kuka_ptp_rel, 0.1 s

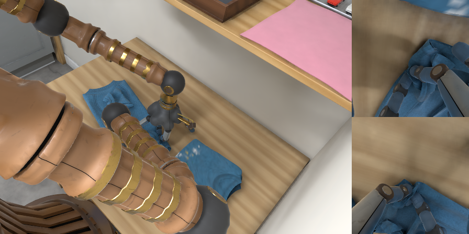R joints 52 49 -133 109 29 -75 18, 406 -107 820, 9 -4 -99, 42 91 0, 1, tips 0 -9 179, 131 0 168, 0 12 178, -131 0 168. L joints 7 43 -86 65 49 -79 124, 571 -84 821, -10 5 -99, -46 -89 0, 1, tips 0 13 179, 134 0 167, -1 -8 180, -133 0 167. Torso joints 589. Base. Camera 118 -548 1756, 47 41 -78, 73 -68 8

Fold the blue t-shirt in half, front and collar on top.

R: PTP_REL {A1 0.05, A2 0.05, A3 -0.02, A4 0.13, A5 0.01, A6 -0.06, A7 0.03}
R: GRIP(0.0)
R: SET_index({index_x -2.7, index_y 0.0, index_z 1.8})
R: SET_ring({ring_x 2.7, ring_y 0.0, ring_z 1.8})
L: PTP_REL {A1 0.03, A2 0.01, A3 0.00, A4 0.15, A5 -0.02, A6 -0.11, A7 0.08}
L: GRIP(0.0)
L: SET_index({index_x -2.6, index_y 0.0, index_z 1.9})
L: SET_ring({ring_x 2.6, ring_y 0.0, ring_z 1.8})
